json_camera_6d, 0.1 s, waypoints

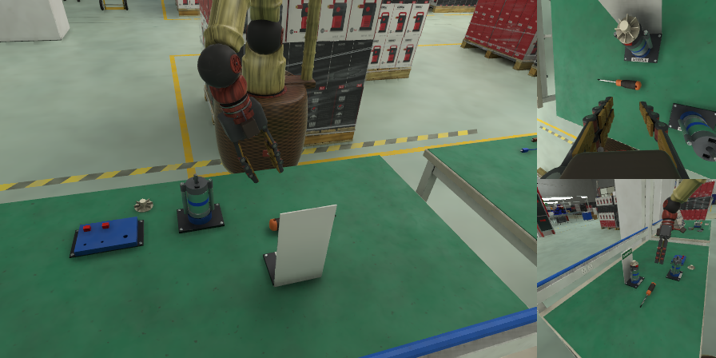R -10 -26 837, 31 70 64, -86 50 -12, 52. Base. Camera 677, 4 -80 -60
{"arm": {"position": [-0.010, -0.026, 0.837], "rotation": [0.405, 0.513, -0.757, -0.859, 0.496, -0.124], "gripper": 0.052}, "base": [0.000, 0.000, 0.000]}

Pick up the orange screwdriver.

{"arm": {"position": [0.006, -0.009, 0.846], "rotation": [0.721, 0.231, -0.654, -0.594, 0.692, -0.411], "gripper": 0.052}, "base": [0.000, 0.000, 0.000]}
